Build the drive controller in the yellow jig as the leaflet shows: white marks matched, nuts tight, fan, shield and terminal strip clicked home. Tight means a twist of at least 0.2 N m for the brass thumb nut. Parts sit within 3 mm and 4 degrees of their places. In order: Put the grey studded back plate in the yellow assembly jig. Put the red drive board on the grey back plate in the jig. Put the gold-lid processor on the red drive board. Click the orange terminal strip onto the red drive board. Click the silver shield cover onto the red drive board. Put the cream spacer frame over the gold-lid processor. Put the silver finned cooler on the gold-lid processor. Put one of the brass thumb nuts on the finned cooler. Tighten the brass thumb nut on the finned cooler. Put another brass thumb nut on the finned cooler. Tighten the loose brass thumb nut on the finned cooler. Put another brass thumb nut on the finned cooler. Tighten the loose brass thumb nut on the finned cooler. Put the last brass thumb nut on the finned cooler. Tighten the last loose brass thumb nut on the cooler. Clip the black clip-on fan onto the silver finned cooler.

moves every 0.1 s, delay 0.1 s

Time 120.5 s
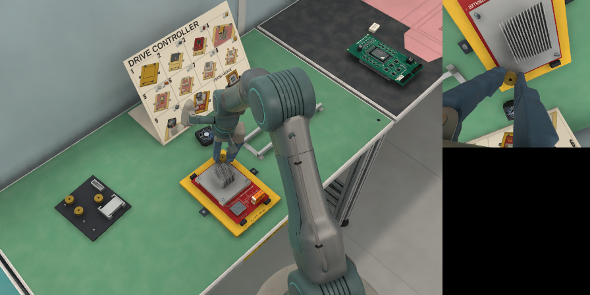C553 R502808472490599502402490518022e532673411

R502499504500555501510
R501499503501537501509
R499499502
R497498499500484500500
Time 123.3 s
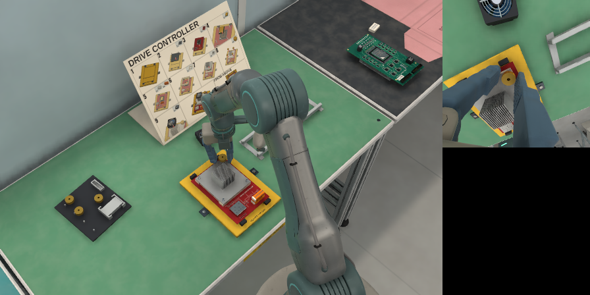C553 R509808472510599501599490503025e529674411

R499499496500518500500
R498499494500542501500
R497499492500556501500
R496499493499559501500
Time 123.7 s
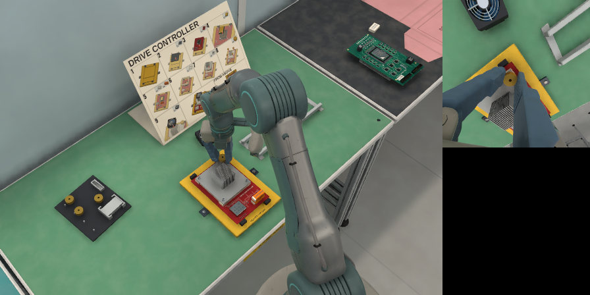C553 R508808471510599497592490463022e528675412

R495499494499559501500
R494499495500559501500
R494499496500559501500
R493499498500559501500
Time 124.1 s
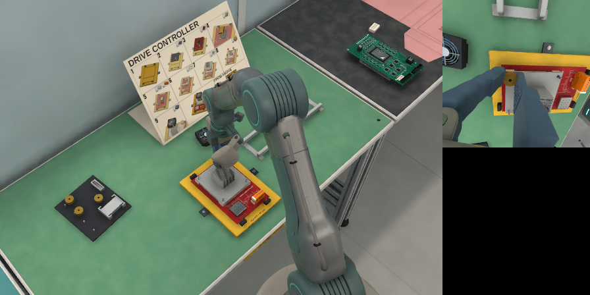C553 R506808469504599490530489405022e530676413

R493499500500559501500
R493499501501559501500
R494499503501559501500
R495499504501559501500
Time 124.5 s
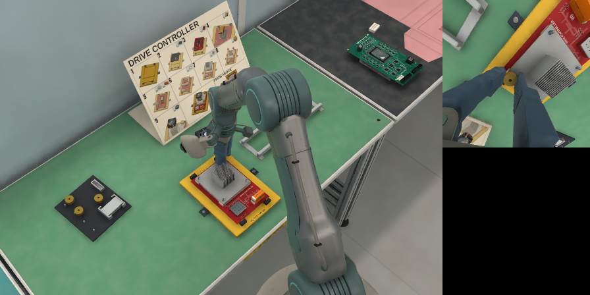C553 R504808469495599491445490417022e531675413

R496499505501559501500
R497499505501559501500
R499499506501559501500
R500499506501559501500
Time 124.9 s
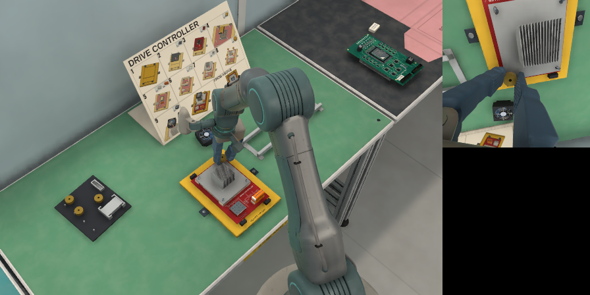C553 R502808471490600499401490491022e532674412

R502499506501558501500
R503499505501556501510
R502498504501542501509
R500498503501519501500
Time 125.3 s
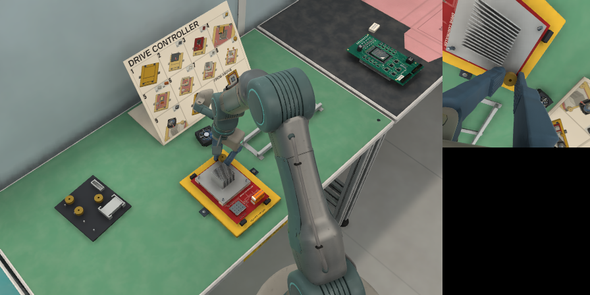C553 R503808474493600507427490568022e531673410

R497498500501489501500
R496499495500462500500
R496498493500447499500
R497499492501442500500
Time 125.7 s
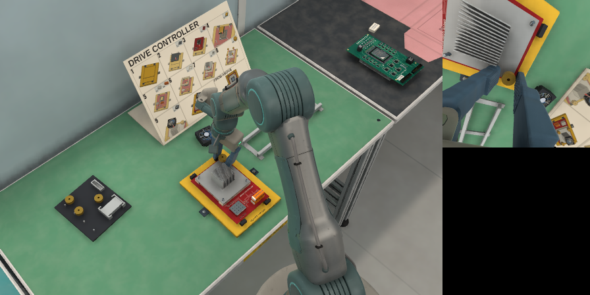C553 R502808473491599505412490546031e531673411

R499499490500441500500
R501499490500441500500
R502499491500440500500
R504499492500440500500
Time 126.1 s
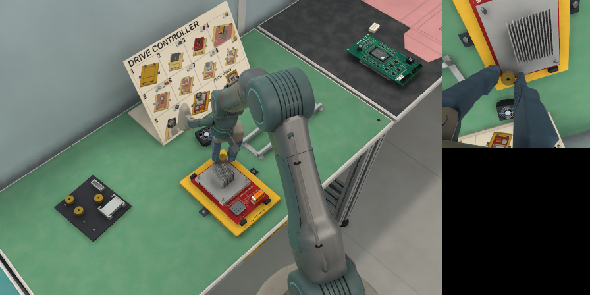C553 R502808470490599497409490461031e531674412

R506499493500441499500
R507499494500441499500
R508499496499441499500
R508498497499441499500
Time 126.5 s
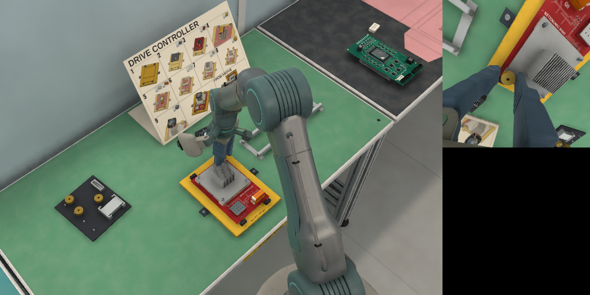C553 R504808468497600491474490404031e531675413

R508498499500441499500
R508499501501441499500
R505499502500454499469
R501499502500478499500
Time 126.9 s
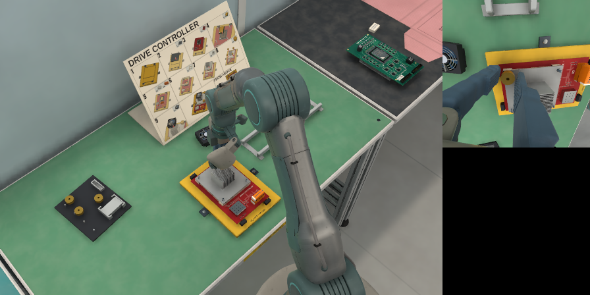C553 R508808468505600492556490418031e529675412

R498499501500507500500
R497499498500533500500
R495499497500549500500
R494499498500553501500
